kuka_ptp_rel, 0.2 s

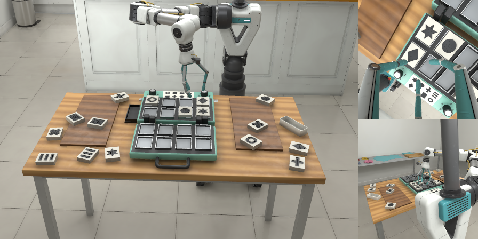R joints 124 57 -101 110 110 -85 137, 602 -239 104, 1 18 -98, 9 -98 -18, 71, tips 0 -42 200, 36 21 200, -36 21 200. Torso joints 199. Base. Camera 2240 -231 976, -85 -4 -53, -5 100 0

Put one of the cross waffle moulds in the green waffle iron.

PTP_REL {A1 0.73, A2 4.10, A3 -0.20, A4 -0.19, A5 -0.83, A6 -2.91, A7 -7.61}
GRIP(72.4)
SET_thumb({thumb_x 0.0, thumb_y -1.1, thumb_z 0.0})
SET_index({index_x 1.0, index_y 0.4, index_z 0.0})
SET_middle({middle_x -1.4, middle_y 0.8, middle_z -0.5})
